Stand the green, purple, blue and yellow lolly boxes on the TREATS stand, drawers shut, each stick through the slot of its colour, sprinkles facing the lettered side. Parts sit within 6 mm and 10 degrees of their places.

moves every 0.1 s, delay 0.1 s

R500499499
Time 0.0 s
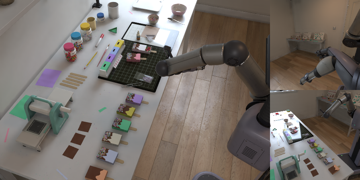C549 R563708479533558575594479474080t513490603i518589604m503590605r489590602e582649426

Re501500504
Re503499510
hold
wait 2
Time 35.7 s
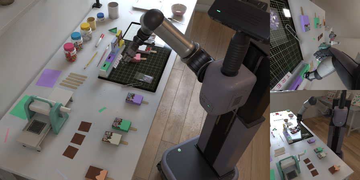C549 R483746527447583520469503405060t512504604i518577605m504577605r490577602e516657488

R503501453491500475500
R503502454491501475500
R503503454491501475500
R503504454491501475500
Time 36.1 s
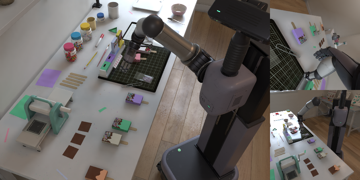C549 R484747512471595512470502405060t512504604i518577605m504577605r490577602e514657476

R503506454491500476500
R503507455491500476500
R503509457492500476500
R503511459492501477500
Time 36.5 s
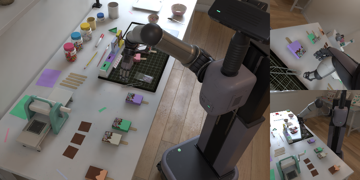C549 R486749498497600502470501405060t512504604i518577605m504577605r490577602e512660466

R503513464493500480500
R504514469494501484500
R504514478496500490500
R504513485
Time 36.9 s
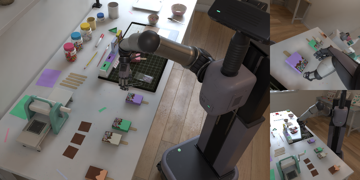C549 R487753486520598494469501405060t512504604i518577605m504577605r490577602e510664461

R503509492
hold
R502502498
R501500499
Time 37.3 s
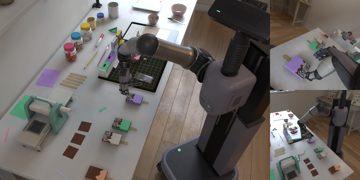C549 R488757482524597492469500405060t512504604i518577605m504577605r490577602e508667460

hold
hold
R502507499t501495501i500503501m499503500r500503500
R505516498
R508527497i500502500
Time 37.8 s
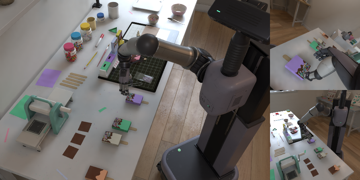C549 R488757482524597492469500405062t512502604i518578605m504578605r490578602e508667460

R509533496
R510534496
R509532496
R508526497
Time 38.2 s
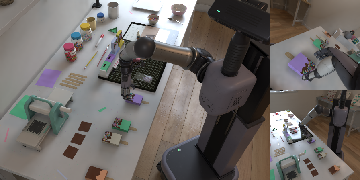C549 R490766481524597492469500405068t513499605i518580605m503580605r490580602e505672461

R506519498
R504512499
R502505499500500500500
hold
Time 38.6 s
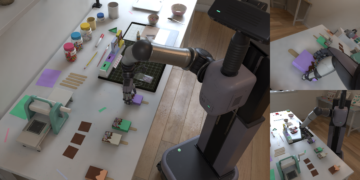C549 R492774480524597492469500405068t513499605i518580605m503580605r490580602e503676463

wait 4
R501500500
hold
hold
R501499500t502510500i500490500m500490500r500490500
hold
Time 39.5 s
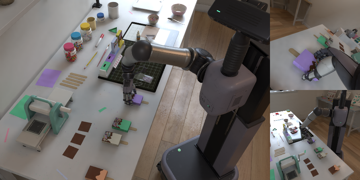C549 R492774480524597492469500405068t513499605i518580605m503580605r490580602e503677463

hold
Rt500504499i500496500
Rt500507498i500495500m501496499r499498500
Rt500510498i500494500m501495499r499497500
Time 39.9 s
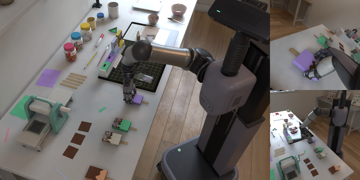C549 R493774480524597492469500405054t514505605i518571605m503571606r490571602e503677463

Rt500513498i500493500m501494499r499496499
Rt500515499i499493500m500494499
Rt500517500i499492500m500493499
Rt499519500i500491500r501498500
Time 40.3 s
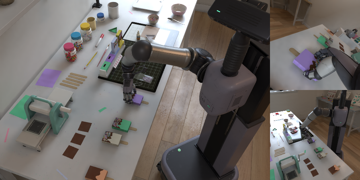C549 R493774480524597492469500405051t515506604i518570605m504570605r489570602e503677463

hold
hold
hold
R501489501
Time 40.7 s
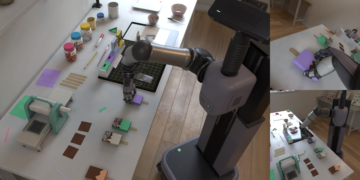C549 R493774480524597492469500405051t515507605i518570606m503570605r489570602e503677463

R501478503501500501500
R500466507503500507500
R500461511505500514500
R500459517506500519500
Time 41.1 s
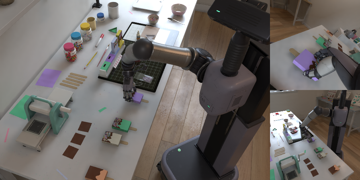C549 R492769481523597493469500405051t515507605i518570606m503570605r490570602e505673462

R499461522507500522500
R497464527508500523500
R496467530509500524500
R495469532509500524500
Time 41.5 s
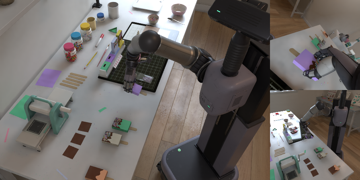C549 R491757488501600500469501405051t515507605i518570606m503570605r490570602e511662461

R494472534508499523500
R493474536508499523500
R492477537508499523500
R491479538509500524500
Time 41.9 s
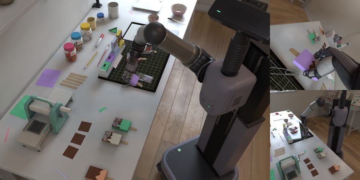C549 R488748499476597509469501405051t515507605i518570606m503570605r490570602e516655465

R490481539509500524500
R489482539509500524500
R488484539508500524500
R487486539508500523500
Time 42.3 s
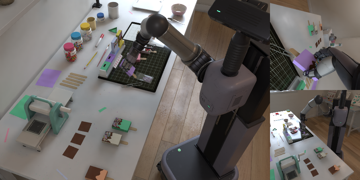C549 R485742511452586518469502405051t515507605i518570606m503570605r490570602e518652473

R485487539508500523500
R484488539509500524500
R482489539509500524500
R481491539509500524500
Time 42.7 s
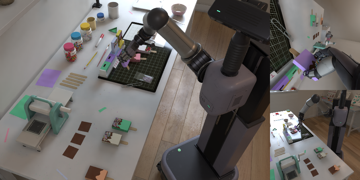C549 R479737524432569524469503405051t515507605i518570606m503570605r490570602e519652484

R479492538509500524500
R477494537508500524500e505514542
R476495535508500523500
R475498531507500521500
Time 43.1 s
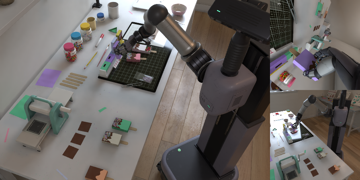C549 R472734537417547530468504405051t515507605i518570606m503570605r490570602e520655497

R475501527506500517500
R478506520504501511500
R482509514
R489511507
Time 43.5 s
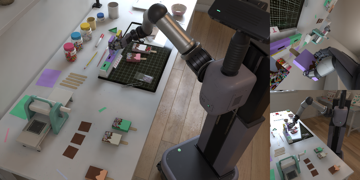C549 R464733546409528532468504405051t515507605i518570606m503570605r490570602e521662507

R494510503
R498508500
R500505499
hold
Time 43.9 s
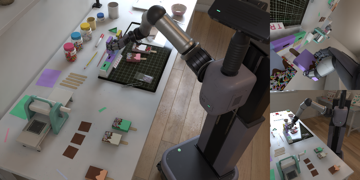C549 R461737548409526533467504406051t515507605i518570606m503570605r490570602e520665510

R501501499
hold
hold
hold
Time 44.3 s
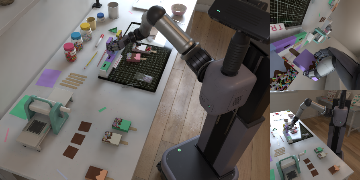C549 R461738548409526533467504406051t515507605i518570606m503570605r490570602e520666510

R500502499
R501506499
R501509499
R501512499
R499516500500499499500
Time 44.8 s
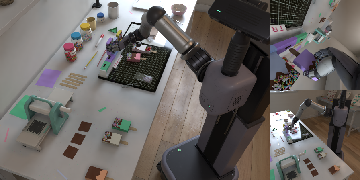C549 R461739548409526533467504406051t515507605i518570606m503570605r490570602e520667511

R499519500
R499522501499499498500
R499522500499499498500
R500519500
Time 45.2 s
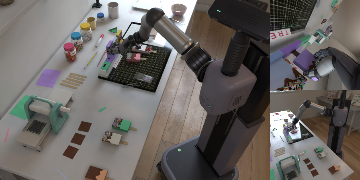C549 R461745548409527532468504405051t515507605i518570606m503570605r490570602e520671514

R500514499
R500508499
hold
hold
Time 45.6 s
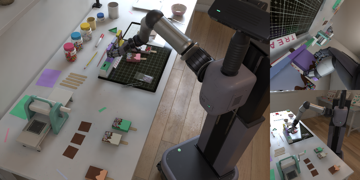C549 R461750549409528531468504405051t515507605i518570606m503570605r490570602e519674516

hold
Rt498496499i500507500m500507500r500507500
Rt498495499i500511500m500512500r500515499
Rt498496498i500514498m500515499r500517498
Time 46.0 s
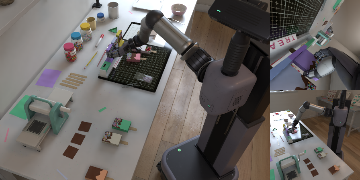C549 R461751549409528531468504405055t514506605i518574606m503574605r490574602e519675516

Rt499497499i500506499m500507499r500505500
Rt500499500i500498500m500498500r500496501
Rt501501501i500495501m500494501r500493501
Ri500495501m500495501
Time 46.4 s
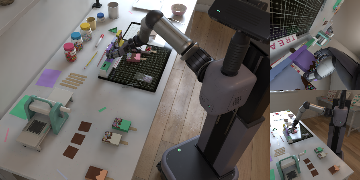C549 R461751549409529531468504405065t513502604i518580605m503580605r490580602e519675516

Rm500497500r500498500
Ri500499500r500499500
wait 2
R511496495499500499500
R521493489499500498500e503487495
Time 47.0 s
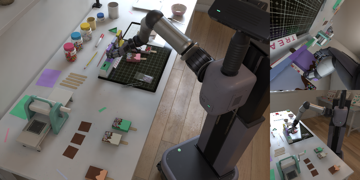C549 R461751549409529531468504405061t513504605i518577606m503577605r490578602e519675516

R527490475497500492500
R526488461495500485500
R520488448493500479500
R515489441492501476500
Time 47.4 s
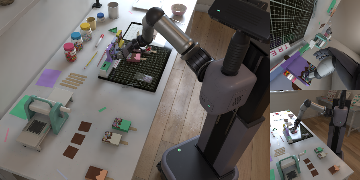C549 R468748541413538530469503405061t513504605i518577606m503577605r490578602e519668511

R510491437491501475500
R507493436491501474500
R504495435491500474500
R502496436491500474500e505479445
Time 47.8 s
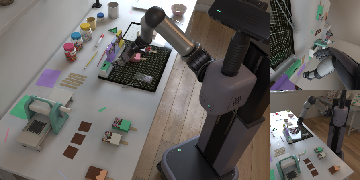C549 R472747521427563526468502405061t513504605i518577606m503577605r490578602e518657494

R501498435491500474500
R500498436491500475500
R499499436491501475500
R499500436491501475500
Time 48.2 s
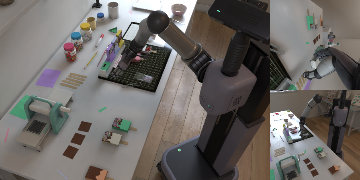C549 R472747501447583519469502405061t513504605i518577606m503577605r490578602e519651476

R498501436491501474500
R497501435491500474500
R497503436491500474500
R497504436491501475500
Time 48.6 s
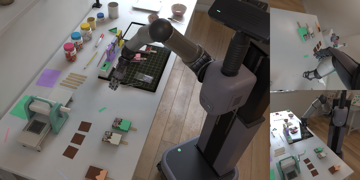C549 R472747481472595510469501405061t513504605i518577606m503577605r490578602e521650462

R497506436491501475500
R497507436491501475500
R497509437491501475500
R497511440492501476500
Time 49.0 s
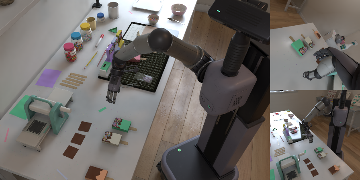C549 R471750461499600501468500405061t513504605i518577606m503577605r490578602e520654452

R499513447493501479500
R500515456494501482500
R502515468495501488500
R503514479497500494500
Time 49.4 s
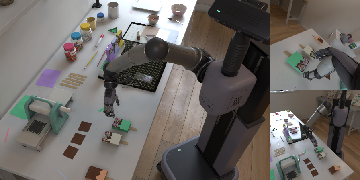C549 R471754444522597493467501405061t513504605i518577606m503577605r490578602e516661447

R503509489
R502505495
hold
R501500499
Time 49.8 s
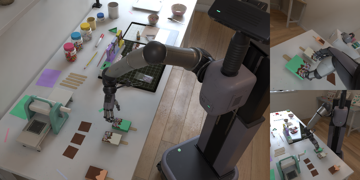C549 R471757440525596491468500405061t513504605i518577606m503577605r490578602e514665446

hold
hold
R504510498t499495500i500502500m500503500r500502500
R507523497
R511536496m500502500
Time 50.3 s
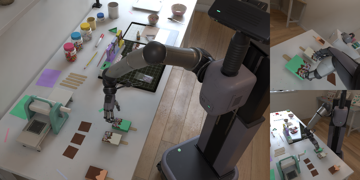C549 R472759440525597491468500405065t513501605i518578606m503579605r490579602e514665446

R512541495
R511538496
R509530497
R506518498
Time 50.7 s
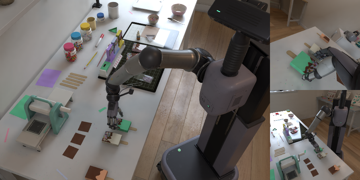C549 R475771439525596491468500405068t512499605i518579606m503580605r490580602e511671446

hold
hold
hold
hold
Rt502510500i500493500m500490500r500490500
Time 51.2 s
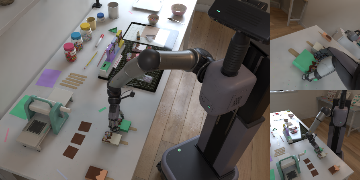C549 R476774438525597491467500405068t512499605i518579606m503580605r490580602e510674446

hold
Ri500493500
Rt500504500i500496500m500496500
Rt500506500i500496499m500495500r500497500
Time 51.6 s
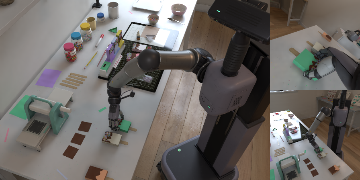C549 R476774438525597491467500405054t514506605i518573606m503572605r489572602e510674446

Rt500509500i500495499m500494500r500496500
Rt500512499i500495499m500494500
Rt500515498i500494499m500494499r500497501
Rt500517497i500493499
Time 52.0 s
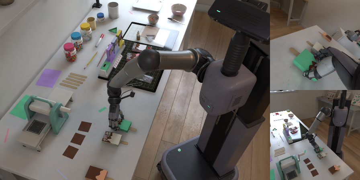C549 R476774438525597491468500405052t515506605i518570605m503570606r489570602e510674446

Rt500519497i500493500m500494498r500499500
hold
hold
R501489501
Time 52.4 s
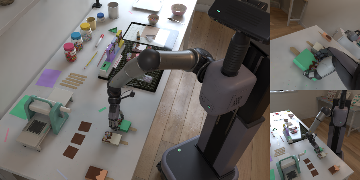C549 R476774438525597491468500405051t515507604i518571605m503570605r489570603e510674446

R501477504501500502500
R502465511503500508500
R503458519505500514500
R503457528507499519500
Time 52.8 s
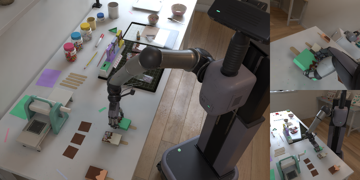C549 R476769440523597492467500405050t515508604i518571605m503571605r489571602e512670445

R503459535508499522500
R502463541508499523500
R501467545508500523500
R501471548509500523500
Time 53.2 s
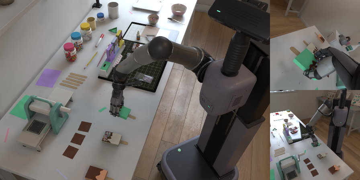C549 R476756450501600500468500405050t515508604i518571605m503571605r489571602e520657445

R500474549509500523500
R499476550509499523500
R498478550509499523500
R498480551509499523500
